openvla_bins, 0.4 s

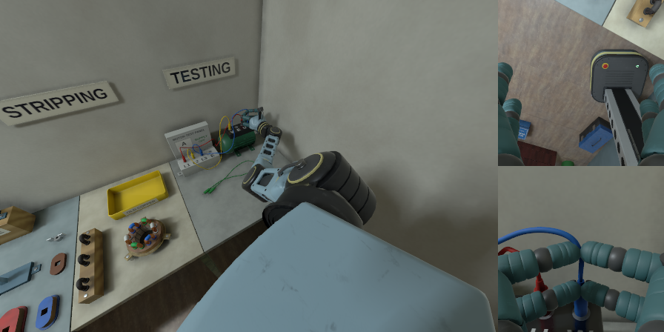R -11 -274 857, -55 -65 53, 84 -42 35, 0, tips 19 -8 108, 19 7 108, -19 7 107, -19 -7 108. L -522 322 212, 0 65 76, 55 -63 55, 112, tips 19 66 131, 19 -66 131, -19 -66 131, -19 66 131. Base. Head -57 49. Camera 663, 0 -66 -76

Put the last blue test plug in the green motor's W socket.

127 128 130 128 128 128 0 128 128 128 128 128 128 128 128 128 128 128 128 128 128 128 128 128 128 255 128 128 128 128 128 128 128 128 128 128 128 128 128 128 128 128 128
